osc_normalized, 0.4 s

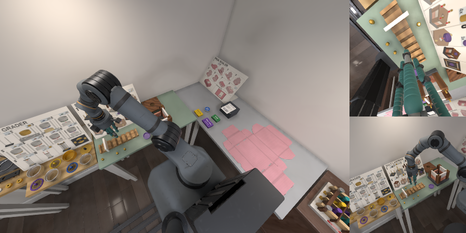R 526 281 140, 0 -1 -100, 98 18 0, 33. Base. Camera 2 130 839, 50 -31 -81, -52 -85 0

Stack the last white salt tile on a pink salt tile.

[0.101, 0.471, -0.209, -0.001, -0.008, 0.387, 0.49, 0.000, 0.000, 0.000]
